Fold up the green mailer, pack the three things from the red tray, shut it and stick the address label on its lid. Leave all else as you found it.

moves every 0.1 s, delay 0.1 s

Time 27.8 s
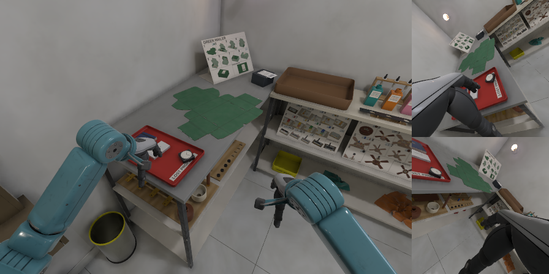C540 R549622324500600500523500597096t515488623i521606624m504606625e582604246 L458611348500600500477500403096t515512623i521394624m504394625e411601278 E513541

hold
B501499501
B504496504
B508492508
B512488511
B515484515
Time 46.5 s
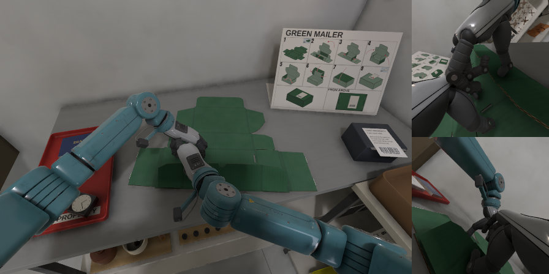C547 R483615335479583552468444576028t516517607i516575607m506544574e571600269 L485626348500600500400500496061t514490624i521407625m505420624e424582291 E500548

R504476482484503502500 Lt501498500m500496501
R508481483485505506500 L495509499t501499501i500504501
R510486485486506510500t500501499 L492491502
R511488485488507511500t499501500e504504493 L488476506499498501500t501501500
R511489484489508511500i500499500e504504491 L486468510500496500500t500503500i500506500m500498500
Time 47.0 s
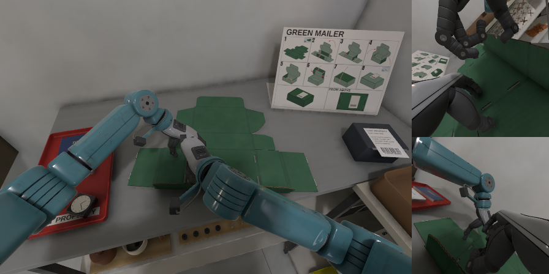C547 R486604324472591531479463591028t518517606i516576607m506544574e570599269 L483623348498600500400498495060t515489625i521410626m504417625e423581290 E500548

R512490484489508512500 L484470512500495499500
R512491485489507512500 L482473514500495499500
R511491485489507512500 L483473514500495499500
R511491485489507512500 L483473513500495500500
R508494489491506508500 L487481510500496500500
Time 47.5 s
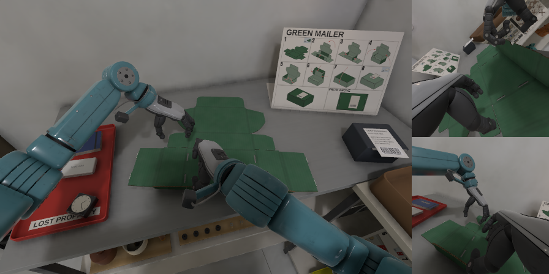C547 R492599316455587517499480598027t516518607i516576607m506544574e572603263 L475607355500600500401500486061t515491625i521415626m504415625e419575293 E500548

R504498495496503503500 L494492505
L499499501
hold
hold
Rt500500501i500502503m500500501
Rt501495509i500508511m500501513
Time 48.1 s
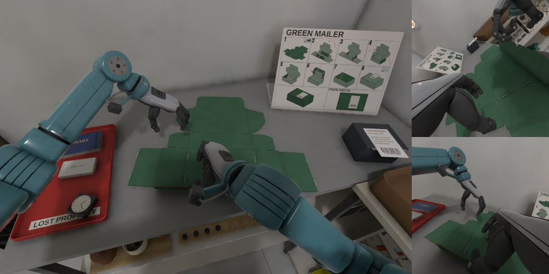C547 R494597313451586515504485599027t516518607i516576607m506544574e572604261 L472603357500600500401500484061t515491625i521415625m504415625e417572295 E500548

Rt502485516i502519517m499512534
Rt498476514i503525512m498543546
Rt498476507i505519505m499553535
Rt499486501m500546515
Rt500495500i502503500m500526502
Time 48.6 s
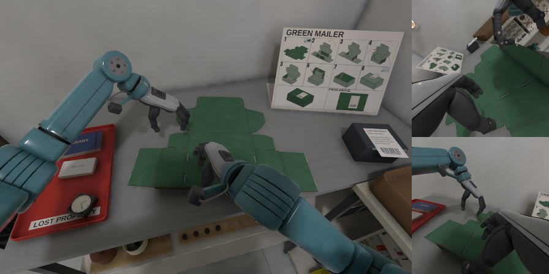C547 R493597313451586515504485599082t516494624i519603624m504580623e572604261 L472603357500600500401500484061t515491625i521415625m504415625e417572295 E500548

Rt500498500m500512500
hold
R500501500t499507501i500497501m500496500 L499500500498497499500t501498500i500504500m500504500
R500504499501500500500t499509501i500495501m500496500 L495500498492487498500t501497500i500505500m500505500
R499506499502500500500m500496500 L491499497486479496500t500496500
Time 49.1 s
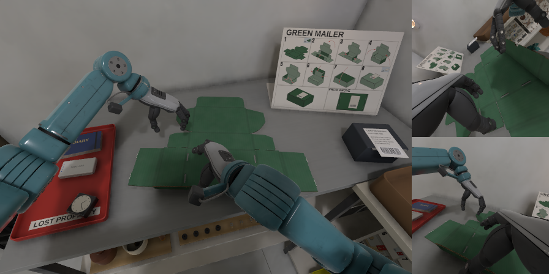C547 R493598313451586515504485599096t516490624i521604625m504605626e572604261 L472603357500600499402500482060t515491625i521416626m504416625e417572295 E500548

R499506498502500500500t500505500i500498500m500496500 L490498497483477495500t500496500
R500507498502501500500t500505500i500502499m500496500 L489499497483476495500t500496500i500503500m500501500
R500507499502501500500t500505500m500496500 L489499496483476496500t500501500i500501500
R499507499502500500500t500505500m500496500 L489499496483476496500t500500499
R499507499t500505500i500505498m500496500 L488500498483476495500i500499500
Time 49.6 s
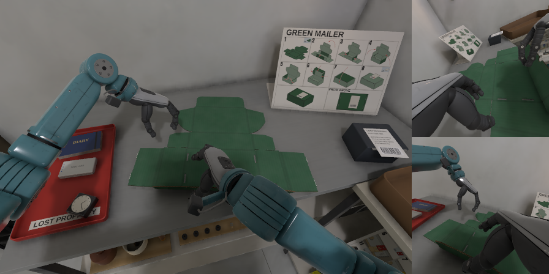C547 R493601313451585518505482598080t515501624i521595627m504598626e573605257 L467602354514595472418496443051t515486625i521421626m505420625e414574292 E500548

R500507500502500500500t500505500i500509498m500496500 L488502500484477495500t500499500
R500507500t500505500m500495500 L488503502483477495500
R500506500t500505500m500495500 L488504504483476495500
R500506500501500500500t500504500m500495500 L490505506483476494500
R500507500502500500500t500504500m500495500 L491506508483477494500
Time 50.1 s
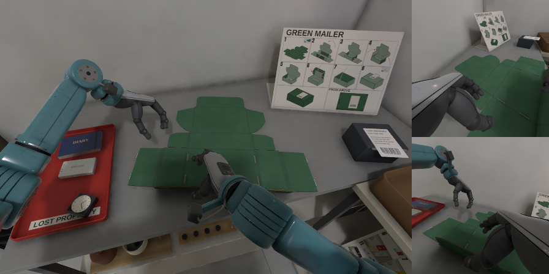C547 R493604313451585520505479598073t515508624i521601626m504591626e575606255 L462602354539581455449479417051t515486624i521420626m505420625e410576289 E500548

R500507500t500504500m500495500e505500498 L492506508483477495500
R500507501501500500500m500495500 L493506508484477495500
R500506501t500503500m500495500 L493507508484477494500
R500506500501500500500t500503500m500495500 L493507508483476494500
R500507501m500495500 L494506508483476494500
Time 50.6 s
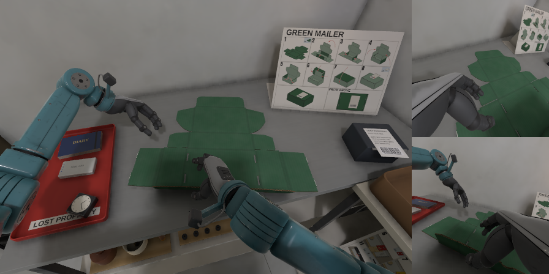C547 R493608313451584522504477597064t515513624i521602625m505583626e577606253 L458605358567560456483454413051t515486625i521420626m505420625e409578287 E500548

R500507501501500500500t500502500m500495500 L495506508483477494500
R500506501t500502500m500494500 L495506507483477494500e497503496
R500506501501501500500t500502500m500494500 L495507507483477494500
R500506501t500502500m499494500 L495506507484477493500
R500507500501500500500t500502500m499494500 L496506507483477493500
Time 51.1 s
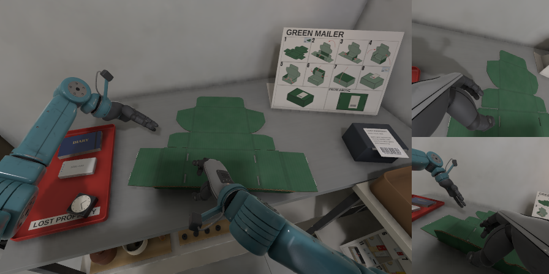C547 R493611314451584524505475597057t515517624i521602625m505575626e577606251 L456607363588540474512428431051t515486625i521420626m505420625e409580286 E500548

R501507500t500502500m500494500 L496506506483477493500
R500507501501500500500t500502500m500494500 L496506506483477493500
R500506501502500500500t500502500m500494500 L496505506484477493500
R500505500t500502500m500494500 L496506506484477493500
R500503500t500503500m500494500 L497506506483477493500
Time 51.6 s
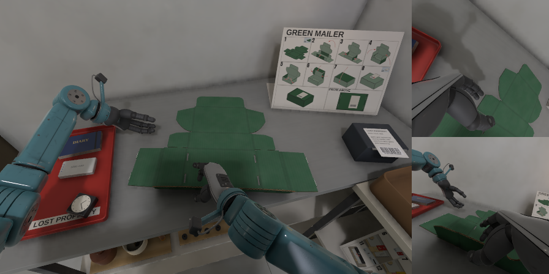C547 R493615314452584526505473596050t515519624i521602625m504565626e578607249 L454610368597524505524409466051t515486625i521420626m505420625e409583283 E500548

Rm500494500 L497505507483476492500
Rt500503500m500494500 L497505506483476492500
Rt500503500m500494499 L498504505486480493500
R500500500t500503500m500494499 L499502503492489496500
Rt500503500m500494500
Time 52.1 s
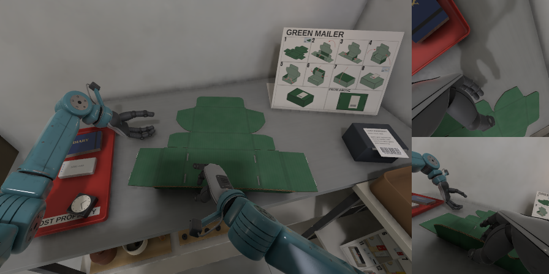C547 R493616314452583526505473596041t515523624i521602625m504556626e578607248 L452612372590517540517402504051t515486625i521420626m505420625e411586281 E500548

Rt500503500m500496500
Rt500503500
Rt500503500
Rt500504500
Rt500504500
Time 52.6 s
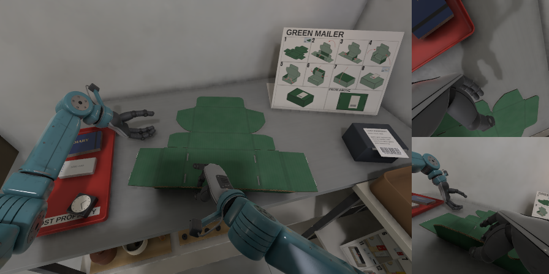C547 R493616314452583526505473596034t515527624i521602625m504551625e578607248 L452612372589517542516402507051t515486625i521420626m505420625e411586281 E500548

Rt500504500
Rt500503500
Rt500503500
Rt500504500
hold
Rt500507497i500496501m500497498
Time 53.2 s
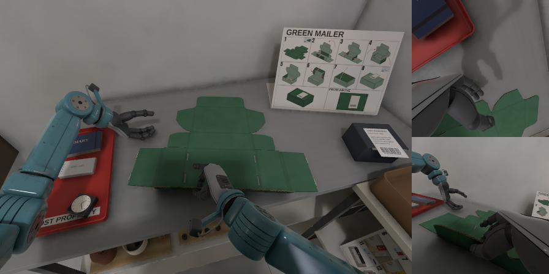C547 R493616314452583526505473596028t516533625i521602625m504551625e578607248 L452612372589517542516402507051t515486625i521420626m505420625e411586281 E500548

Rt502519492i500487503m501492496
Rt503530485i500478503m501488493
Ri500482502m501487493
Rt503525488m500485492
Rt502524490i500494499m499479490
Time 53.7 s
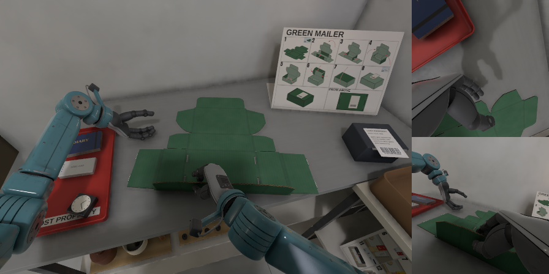C547 R493616314452583526505472596007t517542621i521576629m506553626e578607248 L452612372589517542516402507051t515486625i521420626m505420625e411586281 E500548

Rt502534488i500488494
Rt502534487i500490493m502478488
Rt503534486i500492493m502476486
Rt503532484i500499497m503472483
hold
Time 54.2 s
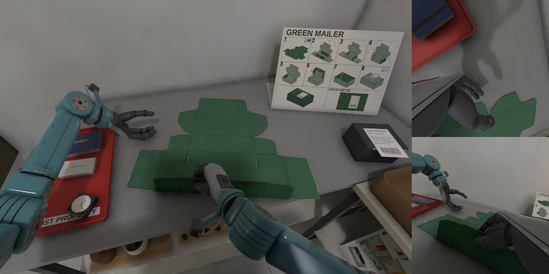C547 R493615314452583527505472596000t517549624i520564623m503556629e579607249 L452612372589517542516402507051t515486625i521420626m505420625e411586281 E500548

hold
hold
hold
hold
Rt502530485i500497500m503471482
